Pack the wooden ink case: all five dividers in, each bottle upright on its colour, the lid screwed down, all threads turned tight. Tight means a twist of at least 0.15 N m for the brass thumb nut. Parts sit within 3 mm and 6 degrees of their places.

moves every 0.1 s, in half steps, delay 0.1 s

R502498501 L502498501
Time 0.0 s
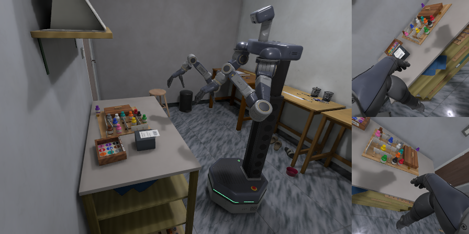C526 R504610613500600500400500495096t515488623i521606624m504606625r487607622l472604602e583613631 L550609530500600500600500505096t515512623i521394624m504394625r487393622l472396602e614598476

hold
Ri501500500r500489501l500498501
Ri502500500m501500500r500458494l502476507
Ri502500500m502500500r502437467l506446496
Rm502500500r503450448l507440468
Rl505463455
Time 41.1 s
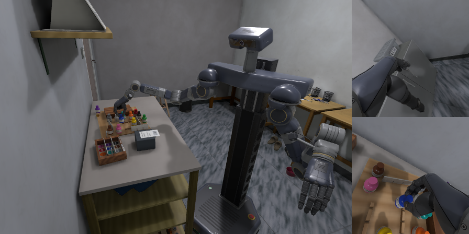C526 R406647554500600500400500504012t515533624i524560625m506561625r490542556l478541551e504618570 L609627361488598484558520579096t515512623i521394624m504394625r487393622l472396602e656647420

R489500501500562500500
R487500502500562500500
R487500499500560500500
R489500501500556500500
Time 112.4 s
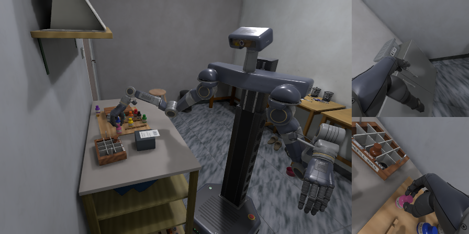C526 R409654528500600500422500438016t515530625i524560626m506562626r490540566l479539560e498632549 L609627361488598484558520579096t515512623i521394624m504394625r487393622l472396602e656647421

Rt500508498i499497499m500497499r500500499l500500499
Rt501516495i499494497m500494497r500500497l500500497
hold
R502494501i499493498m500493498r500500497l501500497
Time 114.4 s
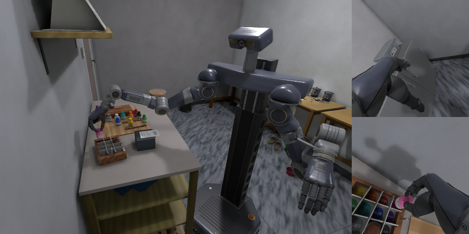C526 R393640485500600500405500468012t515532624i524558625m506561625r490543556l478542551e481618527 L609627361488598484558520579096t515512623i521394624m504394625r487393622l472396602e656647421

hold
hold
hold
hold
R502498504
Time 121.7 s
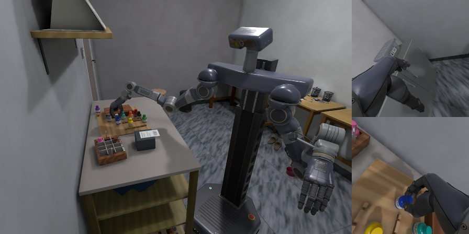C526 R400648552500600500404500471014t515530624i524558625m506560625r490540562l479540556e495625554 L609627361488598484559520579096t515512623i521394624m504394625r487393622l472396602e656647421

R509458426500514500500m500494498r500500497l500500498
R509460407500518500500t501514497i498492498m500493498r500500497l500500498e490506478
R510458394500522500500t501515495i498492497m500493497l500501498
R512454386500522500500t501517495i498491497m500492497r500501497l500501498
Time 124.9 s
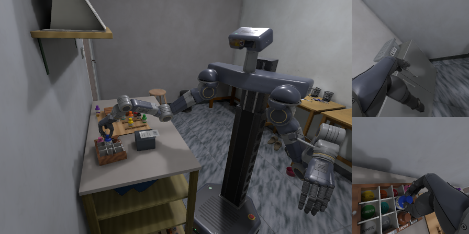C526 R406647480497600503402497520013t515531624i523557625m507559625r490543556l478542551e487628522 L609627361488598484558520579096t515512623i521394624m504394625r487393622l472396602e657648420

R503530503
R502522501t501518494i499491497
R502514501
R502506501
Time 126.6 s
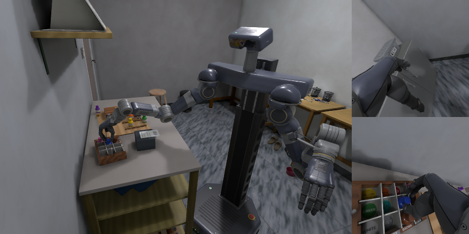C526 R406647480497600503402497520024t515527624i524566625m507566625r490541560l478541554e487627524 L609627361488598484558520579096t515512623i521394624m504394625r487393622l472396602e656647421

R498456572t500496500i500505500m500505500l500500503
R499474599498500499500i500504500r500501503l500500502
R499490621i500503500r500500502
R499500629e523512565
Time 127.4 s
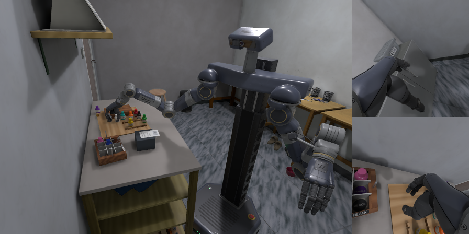C526 R405640526499600501402498520032t515523624i524570626m507570625r490540566l478539559e494630546 L609627361488598484558520579096t515512623i521394624m504394625r487393622l472396602e656647420

R498506631
R498504631498500499500e516484546
R498502625e512478545
R500502616e508478536
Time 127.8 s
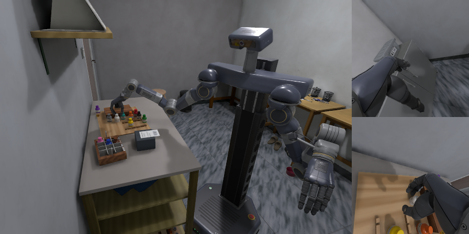C526 R404642555500600500402500520032t515523624i524570626m507570625r490540566l478539559e498627556 L609627361488598484559520579096t515512623i521394624m504394625r487393622l472396602e656647420

R501504599e505480528
R500504585e503480524
R500510564500502500500
R500516540
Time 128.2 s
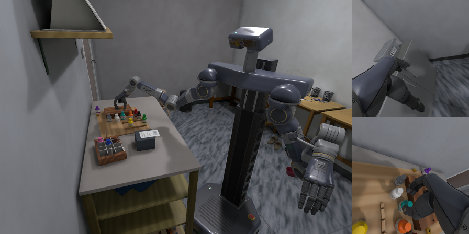C526 R403643576500600500402500520032t515523624i524570626m507570625r490540566l478539559e499623561 L609627361488598484559520579096t515512623i521394624m504394625r487393622l472396602e656647421

R501516520
R502508507
hold
hold
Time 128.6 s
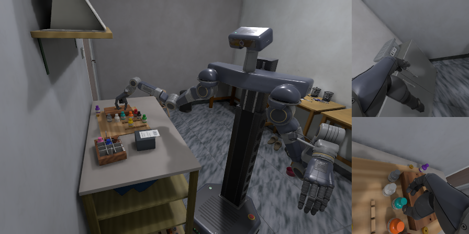C526 R403646579500600500402500520032t515523624i524570626m507570625r490540566l478539559e499623561 L609627361488598484559520579096t515512623i521394624m504394625r487393622l472396602e656647421

hold
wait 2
R504498498
hold
hold
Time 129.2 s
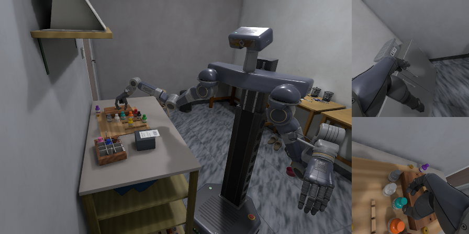C526 R403646579500600500402500521032t515523624i524570626m507570625r490540566l478539559e499623561 L609627361488598484558520579096t515512623i521394624m504394625r487393622l472396602e656647421

hold
R502504501
R502514501500498500500i500499500
R502524501t500505499i500497499m499497499
R502530501t500503500i500496500m500496500
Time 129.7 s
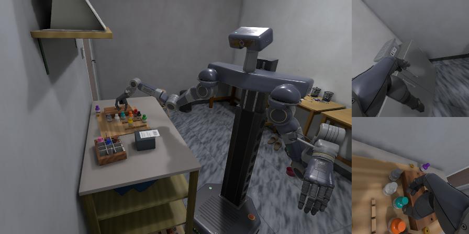C526 R403649579500600500402500520030t515524624i524569625m507570625r490540566l478539559e500625561 L609627361488598484558520579096t515512623i521394624m504394625r487393622l472396602e656647421

R503524500t500504500i500495500m500495500
R503516500m500496500
Rt500503500i500495500m500495500
Rt500503500i500495500m500495500
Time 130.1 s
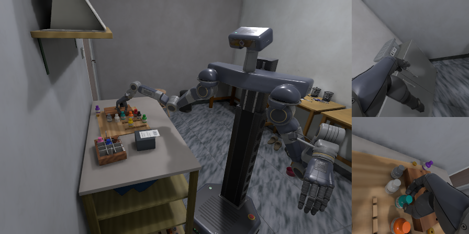C526 R403653579500600500402500520021t515528624i524564625m506564625r490540566l478539559e500626560 L609627361488598484558520579096t515512623i521394624m504394625r487393622l472396602e656647421

Rt500504500i500495500m500496500
Rt500504500i500495500m500495500
Rt500499500i500495500m499500500
Rt500505499i499498499m500498499
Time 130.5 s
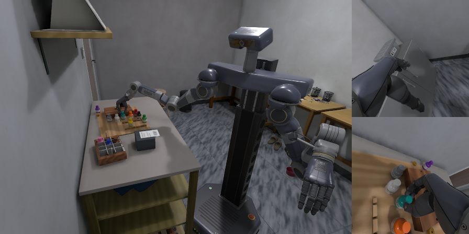C526 R403653579500600500402500520016t515529625i524559626m506561626r490540566l478539559e500626560 L609627361488598484558520579096t515512623i521394624m504394625r487393622l472396602e656647421

Rt501513496i499496498m500495497r500500498l501500498
Rt502519494i498494497m500493496r500500497
R501496498t501514496i499494498m500494498r500500497l501501497
R501480498i499493497m499493497r500500497
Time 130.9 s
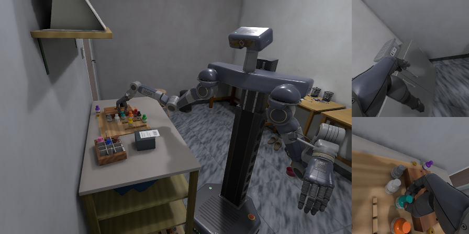C526 R403653579500600500402500520013t515531624i524559625m506560625r490540563l479539557e500626560 L609627361488598484558520579096t515512623i521394624m504394625r487393622l472396602e656647421

R503462500t501513496r500500497l501500498
R504444498t501514496i498492498r500500497l500500498
R502434491t501515496r500500497l500500498
R505430467l500500498
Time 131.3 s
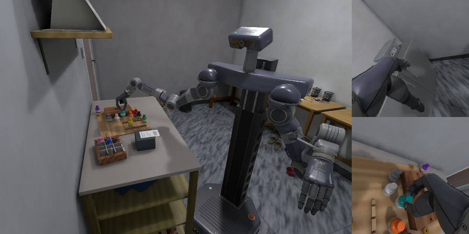C526 R403643579500600500402500520013t515531624i523559626m506560625r490540560l479540554e498622561 L609627361488598484559520579096t515512623i521394624m504394625r487393622l472396602e656647421

R506436439t501515495i499492497m500492497r500501497l500501498
R508458409t501516495l500501498e489504485
R512482386t501517495i499491497e493516475
R512496376t502518494i498491496m500491496r499501499l500501499e492522467
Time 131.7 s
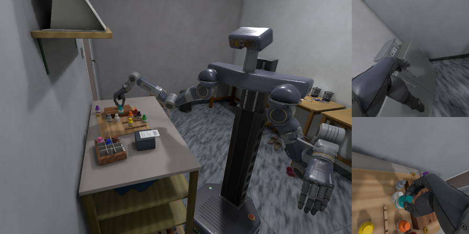C526 R405634556500600501402500520013t515532624i524559625m506560625r490541557l478541552e496623558 L609627361488598484559520579096t515512623i521394624m504394625r487393622l472396602e656647420

R511496374i498490496l500501499
R511496374r500501499
R511496374t502519494r500502499
R511496374i498491497
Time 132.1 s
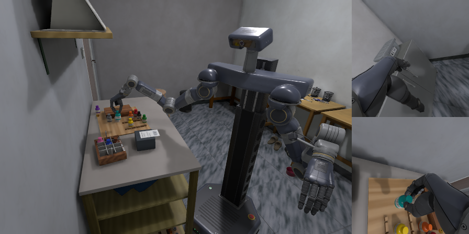C526 R406633532500600500402500520012t515532624i524558625m506560625r490542556l478542551e493627548 L609627361488598484558520579096t515512623i521394624m504394625r487393622l472396602e656647420

R510496376
R510496376e474492451
R511496374e474488448
R511496377e475486441
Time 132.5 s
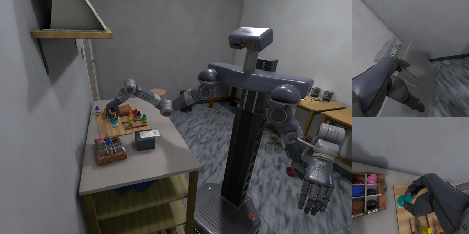C526 R409633505500600501402500520012t516532624i524559625m506560625r490543556l478542551e488626537 L609627361488598484558520579096t515512623i521394624m504394625r487393622l472396602e656648420

R510496379e476482437
R510498387
R508500399
R508508417
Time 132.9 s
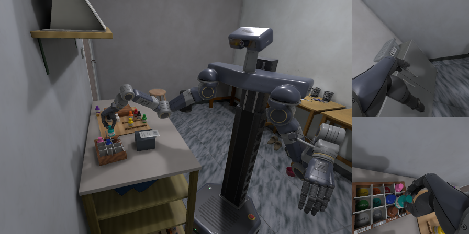C526 R411633480500600501402500520012t516532624i524559625m506560625r490543556l478542551e483622523 L609627361488598484558520579096t515512623i521394624m504394625r487393622l472396602e656647421

R507518434
R503528463
R502532489
R502522501
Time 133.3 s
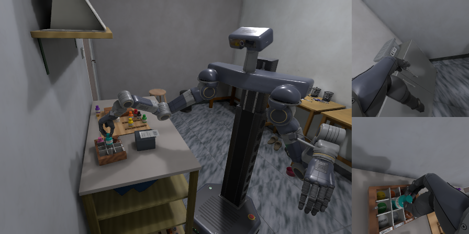C526 R411638470500600501402500520012t516532624i524559625m506560625r490543556l478542551e484623518 L610627361488598484558520579096t515512623i521394624m504394625r487393622l472396602e656647421

hold
hold
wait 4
R502498504
hold
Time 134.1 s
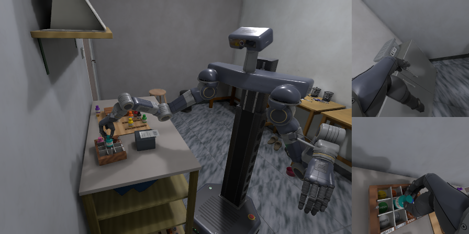C526 R411640470500600500402500520012t516532624i524559625m506560625r490543556l478542551e484624518 L610627361488598484558520579096t515512623i521394624m504394625r487393622l472396602e656647421

hold
hold
R500504500
R500512500502502501500
R502518501
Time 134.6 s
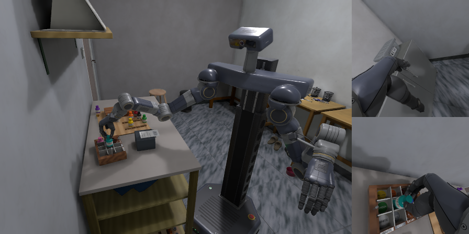C526 R411640471500600501402500520012t516532624i524559625m506560625r490543556l478542551e485624518 L610627361488598484558520579096t515512623i521394624m504394625r487393622l472396602e656647421

R502520501502500501500
R502524501
R502530501e506510505
R502532501e506510505
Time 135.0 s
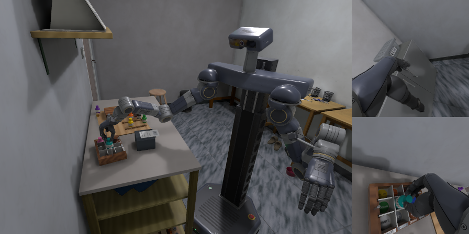C526 R411646471499600502402499520012t516532624i524559625m506560625r490543556l478542551e486627519 L610627361488598484558520579096t515512623i521394624m504394625r487393622l472396602e656647421

R502532501e507510504
R502524501
R502514501
hold
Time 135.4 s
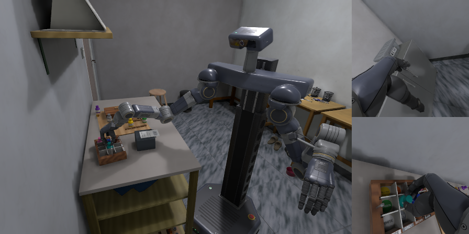C526 R411652471499600502402499520012t516532624i524559625m506560625r490543556l478542551e488629519 L609627361488598484559520579096t515512623i521394624m504394625r487393622l472396602e656647421

hold
Rt500509497i499495498m500495498
R502498501t500499500i500499500m500499500
Rt500499500i500502500m500501500
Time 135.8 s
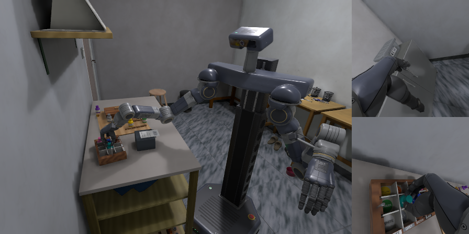C526 R411652471499600502402499520014t515531624i524559625m506560625r490543556l478542551e488629519 L610627361488598484558520579096t515512623i521394624m504394625r487393622l472396602e656647421

Rt500498500i500503500m500503500
Rt500497500i500504500m500504500
Ri500503500
Rt500499500i500504500m500503500r500499502l500499501
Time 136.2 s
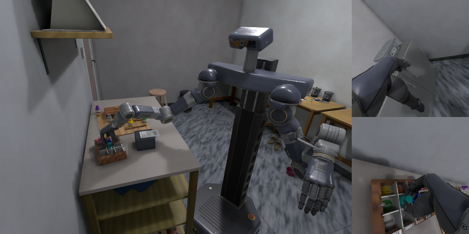C526 R411652471499600502402499520022t515527624i524563625m506564625r490543556l478542551e488629519 L610627361488598484558520579096t515512623i521394624m504394625r487393622l472396602e656647421

R502486501r500498504l500498504
R502466504r500497505l501497504
R503454521500496500500r500499506l501499505
R505456546500492500500i499501500m500501500
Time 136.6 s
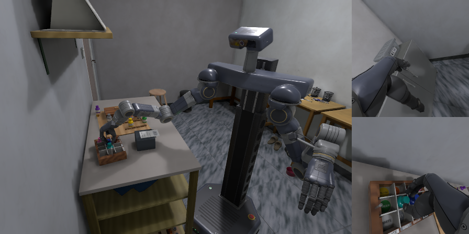C526 R411646472499600502402499519023t515527624i524566625m506566625r490540561l479539555e486627520 L610627360488598484558520579096t515512623i521394624m504394625r487393622l472396602e656647421

R505468576498486499500t500496500i499505500m500505500r500501503l500500503
R507482599498482499500r500500502
R510490614500480500500i500503500l500500502
R510496623500478500500r500499501e537522577
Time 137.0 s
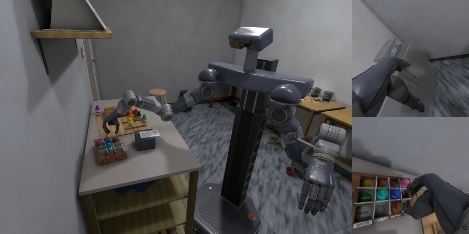C526 R413642492499600501400499507032t515524624i523570625m506571625r490541565l478539559e491631533 L610627361488598484558520579096t515512623i521394624m504394625r487393622l472396602e656647421

R510500625500478500500r500499501e539518574
R510500625500478500500e540514564
R510500625498476499500r500500501e538510557
R511502628498476499500e535504554
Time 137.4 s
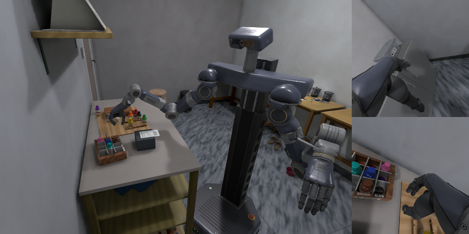C526 R414642523499600500401499487032t515523624i523570625m506571625r490540566l478539559e499634548 L609627361488598484558520579096t515512623i521394624m504394625r487393622l472396602e656647421

R511502628500476500500e531498550
R510500625500478500500e526490546
R510500625500478500500
R510500625500476500500
